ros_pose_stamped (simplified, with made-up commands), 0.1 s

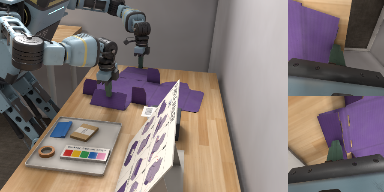R 481 -232 55, 2 12 -99, 12 98 12, 0. L 534 222 12, 0 0 -100, 11 99 0, 0. Base. Camera 814 -1403 656, -14 88 -45, 98 18 4
right_pose: {position: {x: 0.4811, y: -0.2322, z: 0.0553}, orientation: {x: 0.062, y: 0.996, z: 0.061, w: 0.007}}
right_gripper: {position: 0.0000}
left_pose: {position: {x: 0.5336, y: 0.2220, z: 0.0120}, orientation: {x: -0.054, y: -0.999, z: -0.002, w: 0.001}}
left_gripper: {position: 0.0000}
base: {forward: 0.0000, left: 0.0000, turn_left: 0.000}

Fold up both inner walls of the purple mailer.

right_pose: {position: {x: 0.4837, y: -0.2155, z: 0.0300}, orientation: {x: 0.062, y: 0.989, z: 0.137, w: 0.011}}
left_pose: {position: {x: 0.5332, y: 0.2185, z: 0.0110}, orientation: {x: -0.055, y: -0.998, z: 0.003, w: 0.002}}
base: {forward: 0.0000, left: 0.0001, turn_left: 0.000}
